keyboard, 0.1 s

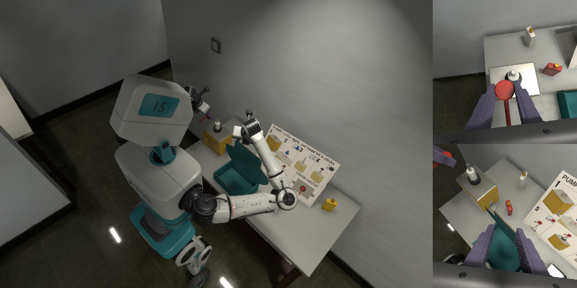R 135 895 785, 0 87 50, 98 10 -15, 42. L -41 958 1034, 35 87 34, 69 0 -73, 34. Base. Camera 1252, 0 76 65, 100 0 0

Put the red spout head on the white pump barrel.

L> d11 w3 x10
